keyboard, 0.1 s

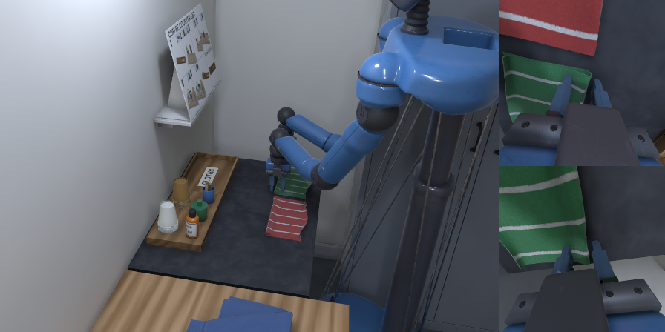R 199 1080 1965, 4 100 -1, -98 5 18, 33. L 160 1085 1767, 3 100 -1, -98 3 19, 33. Base. Camera 1101, 2 49 87, 100 -4 0

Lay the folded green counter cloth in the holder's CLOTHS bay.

R> a1 f1 L> f1
